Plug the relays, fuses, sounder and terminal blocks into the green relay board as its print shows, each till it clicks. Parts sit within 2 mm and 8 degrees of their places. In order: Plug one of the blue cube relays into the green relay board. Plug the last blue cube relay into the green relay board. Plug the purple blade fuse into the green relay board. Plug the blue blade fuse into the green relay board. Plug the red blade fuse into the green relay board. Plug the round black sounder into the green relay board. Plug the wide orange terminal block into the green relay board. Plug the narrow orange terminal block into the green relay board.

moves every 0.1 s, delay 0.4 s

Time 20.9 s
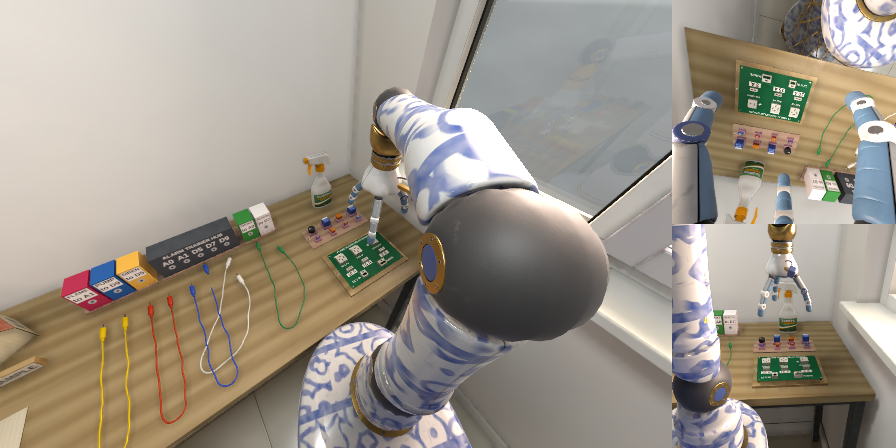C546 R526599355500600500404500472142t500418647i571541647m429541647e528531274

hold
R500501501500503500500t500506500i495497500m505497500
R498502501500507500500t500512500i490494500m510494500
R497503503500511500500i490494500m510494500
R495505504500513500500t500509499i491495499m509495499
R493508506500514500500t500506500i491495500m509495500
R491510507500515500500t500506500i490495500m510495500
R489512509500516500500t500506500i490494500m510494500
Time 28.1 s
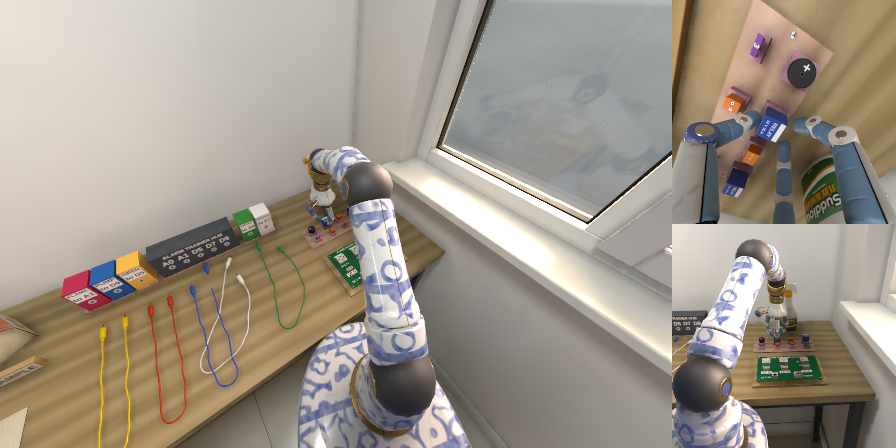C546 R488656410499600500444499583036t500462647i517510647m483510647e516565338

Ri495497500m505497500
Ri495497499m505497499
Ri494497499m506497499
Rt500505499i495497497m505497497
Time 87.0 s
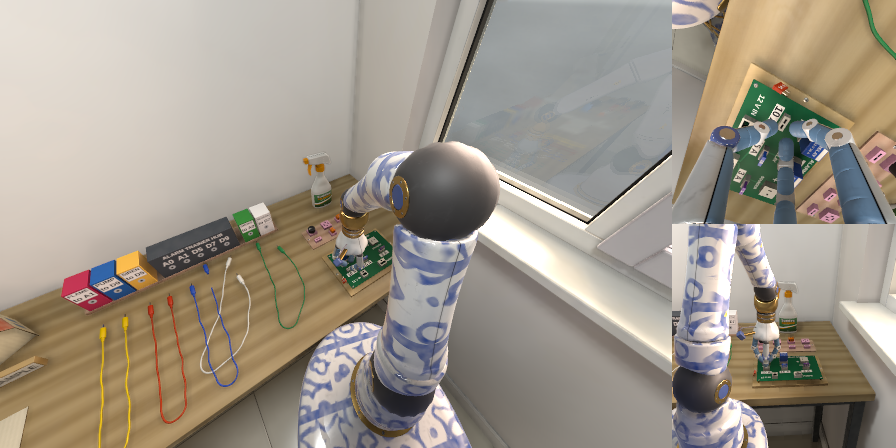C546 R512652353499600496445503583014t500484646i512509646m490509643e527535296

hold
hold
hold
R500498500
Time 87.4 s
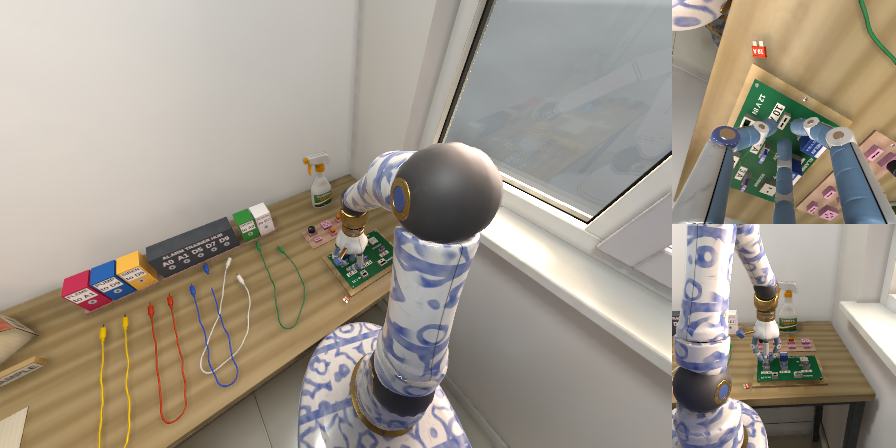C546 R511650353499600496445503583019t500482647i515509647m486509646e527534296

R500495500500499500500
R500491500500496500500
R500487500500493500500
R500483498500489500500
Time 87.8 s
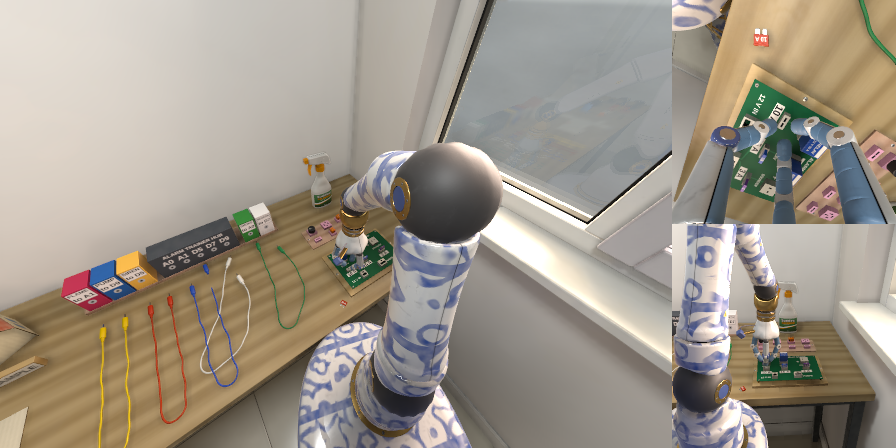C546 R511650353499600496445503583019t500482647i516509647m485509647e527534296

R501479495501486500500
R501476490501484500500
R500474486500483500500
R500474482500482501500
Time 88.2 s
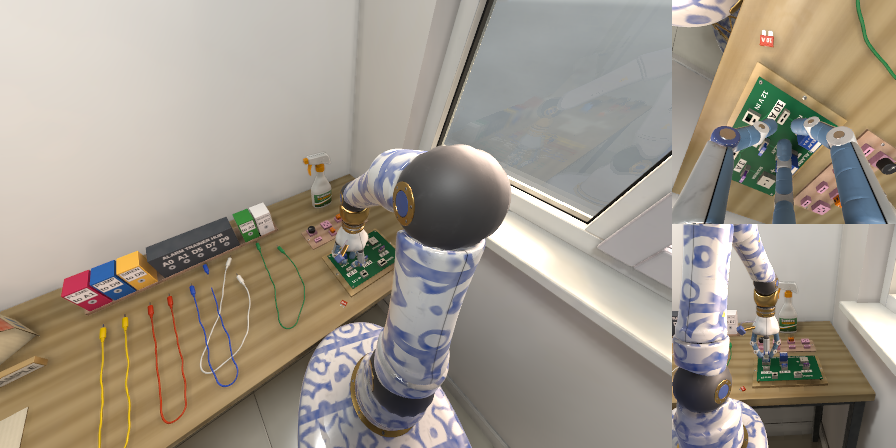C546 R511646353499600496439503579019t500482647i516509647m485509647e528534293

R500474479500482501500
R500475477501481500500
R499476477501480500500
R499477477500480500500
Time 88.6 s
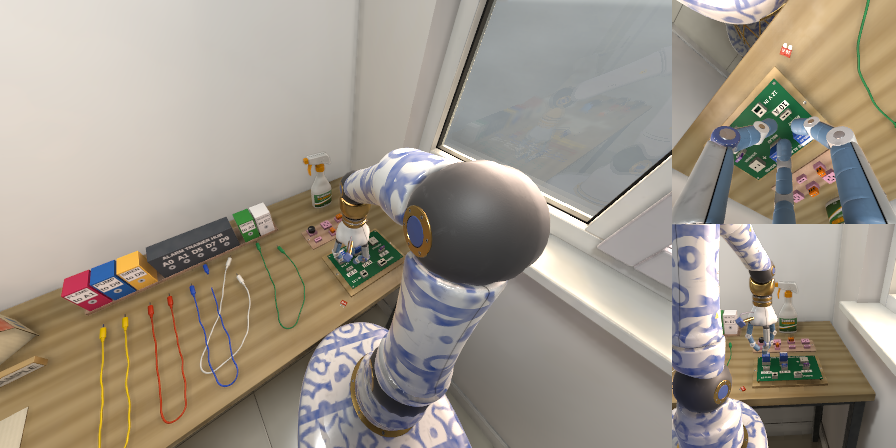C546 R512636349500600497422501562019t500482647i516509647m485509647e528532283

R500478478500481500500e498503468
R500481480500482500500e498504471
R500483482500482500500
R500486486500483500500
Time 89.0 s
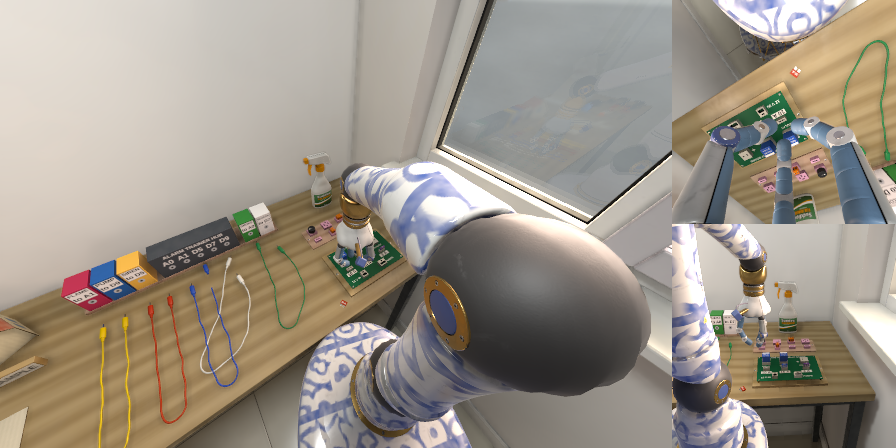C546 R512625339499600499408500538019t500482647i516509647m485509647e528531268

R500489490500485500500
R500493493500486500500
R500496496500488501500
R500498498500493500500
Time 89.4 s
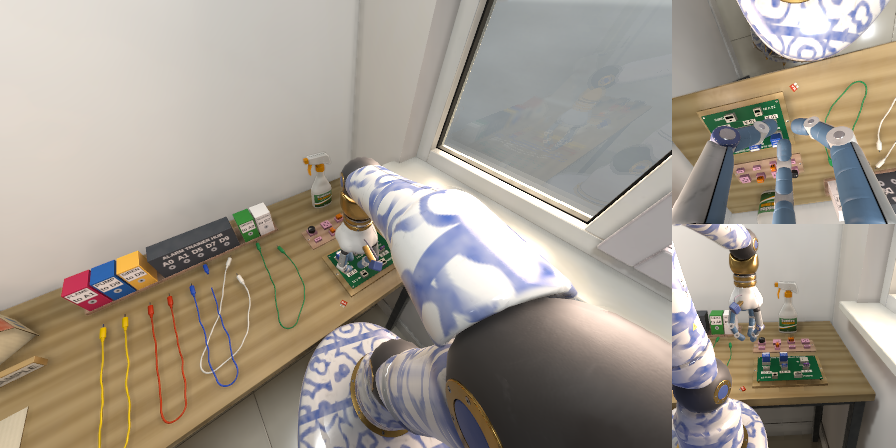C546 R512618332500600500401500516019t500482647i516509647m485509647e528533255

R500499499
hold
hold
hold
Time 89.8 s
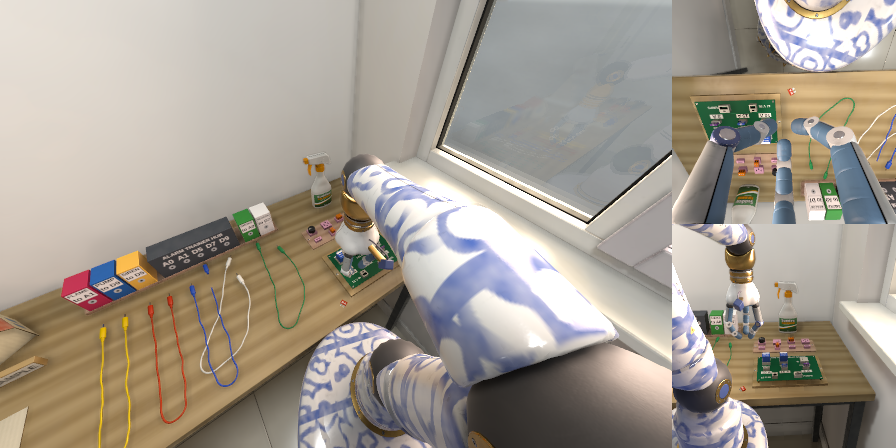C546 R512615328499600500400499494019t500482647i516509647m485509647e529534251

Rt500503500i500500501m500500501
Rt500514500i499501504m501499503
Rt500534494i502504508m501499505
Rt500543487i501505508m501498507
Rt500536484i495501504m500499506
Ri494499501m502498502
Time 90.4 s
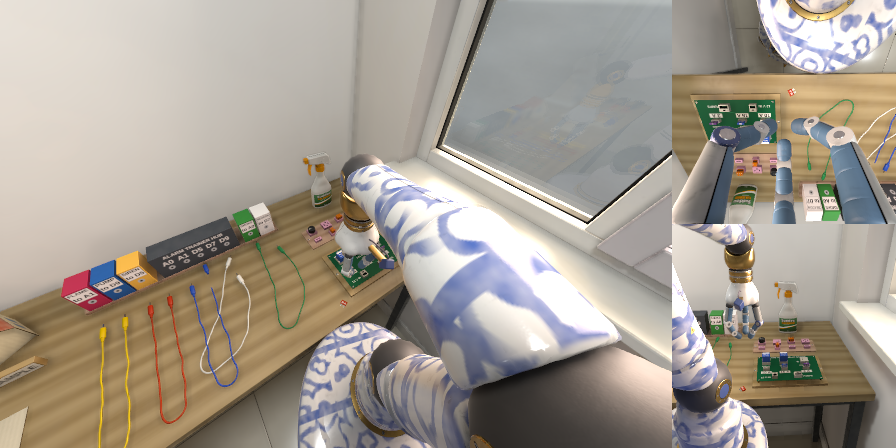C546 R512614328500600500400500493019t500483647i516509647m485509647e530534250

Rt500508494i495498500m503498500
Rt500501500i497499499m503498499
Rt500494504i494495492m506497492
Rt500480512i498495476m505498477
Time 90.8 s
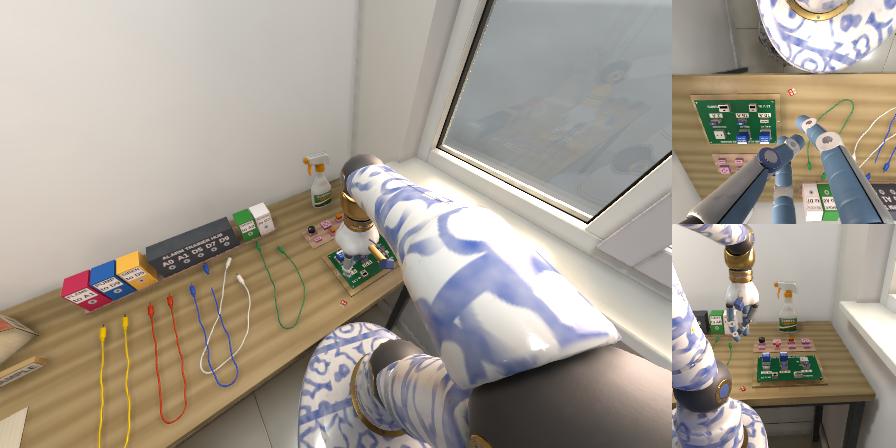C546 R512614328500600500400500493028t500524638i518514656m483509655e530534250

Rt500472515i501496460m499501460
Rt500477510i509502462m492506461
Rt500480508i507505474m491507474
Rt500483508i502504485m499504488
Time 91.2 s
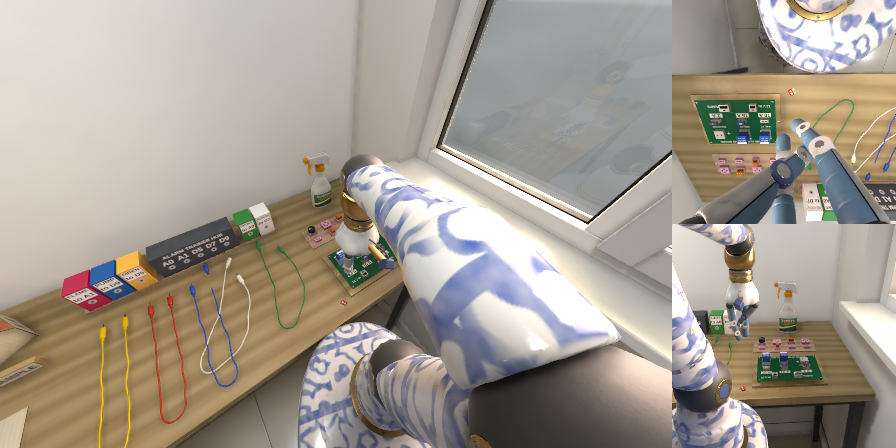C546 R512614328500600500400500493023t500531632i510511654m488506653e529534250

Rt500492503i503502497m497502497
Rt500497500i501501498m499501498
R500501500t500498500
R500506500e499506500
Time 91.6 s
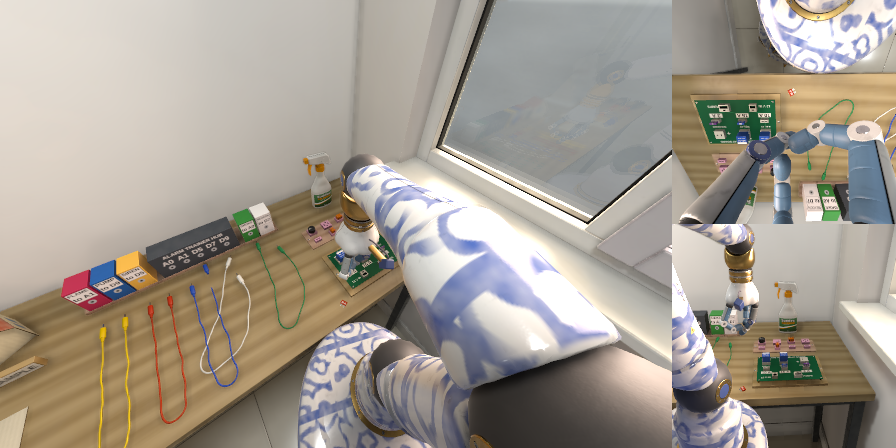C546 R512614328500600500400500493010t500507645i514507613m486507612e529534250

R500513500e499514500
R500520500e500520500
R500524500e500521501
R500526500e500521502
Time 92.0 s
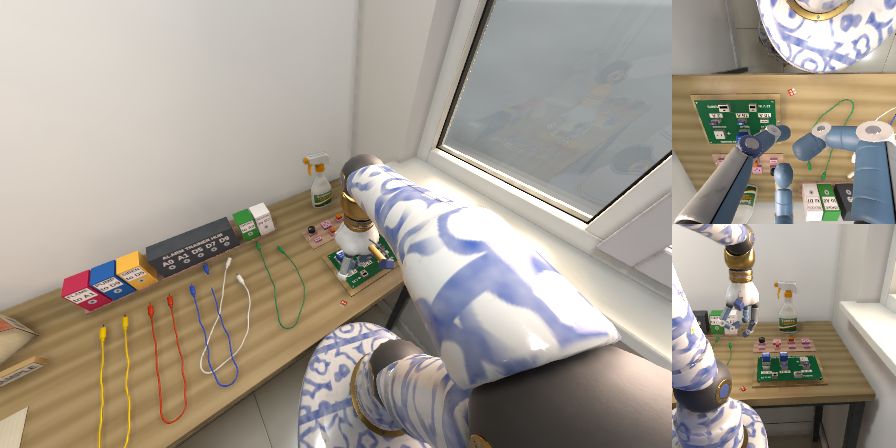C546 R512615328500600500400500493009t500500647i516509609m484509608e530534250

R500524500e500521501
R500521500e500521500
R500519500e500521500
R500519500e500521500
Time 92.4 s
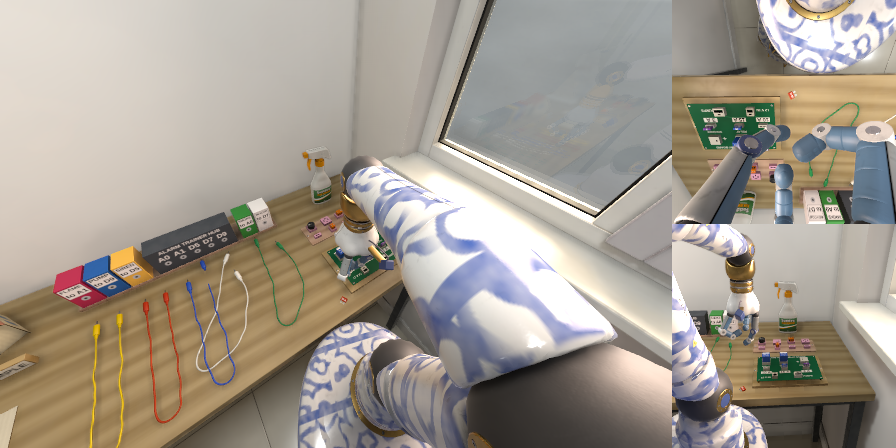C546 R512616328500600500400500493009t500500647i516509608m484509608e529534251

R500520500e500521500
R500520500e500521500
R500521500e500521501
R500520500e500521501
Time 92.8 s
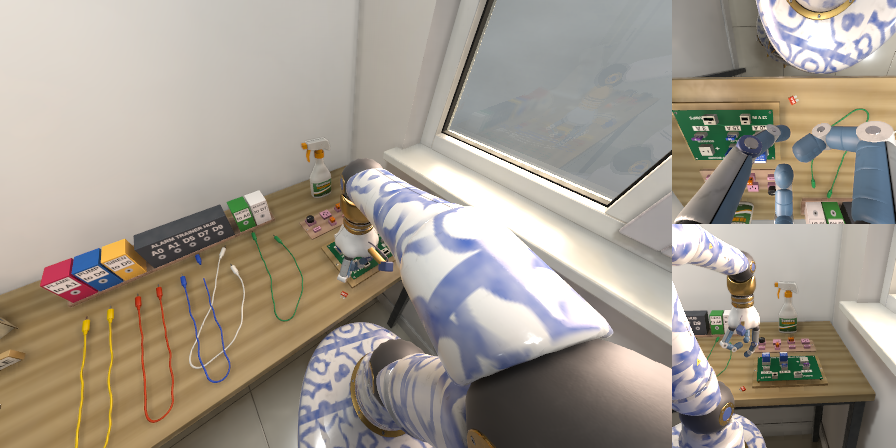C546 R512616328500600500400500493009t500500647i516509608m484509608e529534251

R500520500e500521500
R500519500e500521500
R500516500e500521499
R500510500e500517499
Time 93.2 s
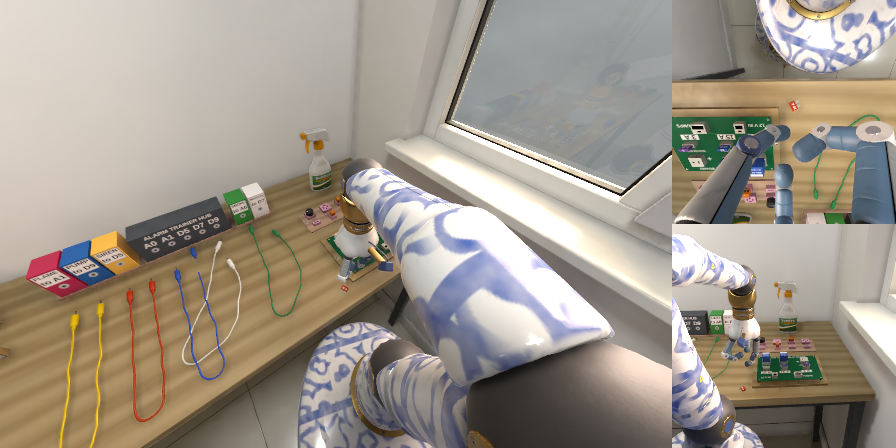C546 R512616328500600500400500493009t500500647i516509608m484509608e529534251

Re499509500
hold
hold
hold
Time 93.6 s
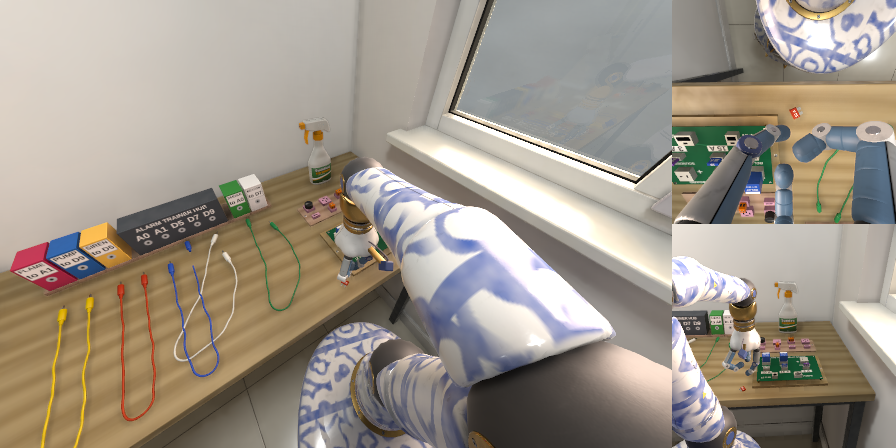C546 R511615328500600500400500493009t500500647i516509608m484509608e529534250

hold
R500505501
R499510501499501501500
R497518502
R496523504500501500500
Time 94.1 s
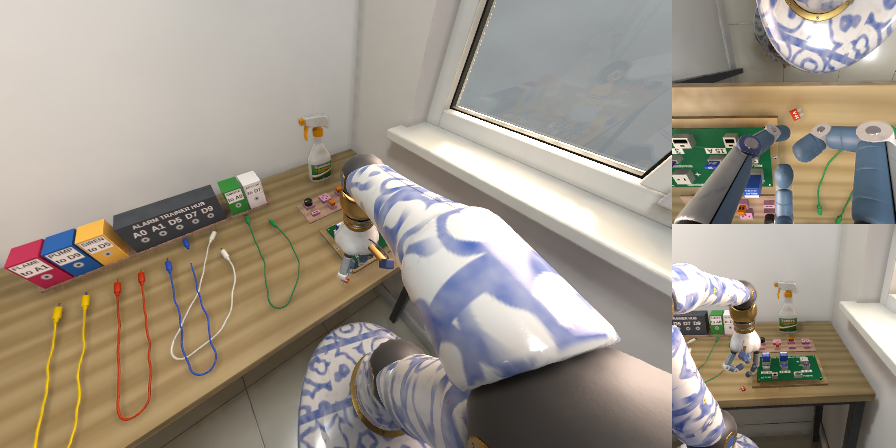C546 R511614328500600500400500493009t500500647i516509608m484509608e529534250

R496524503
R498520502500501500500
R499514500
R500509500500501500500
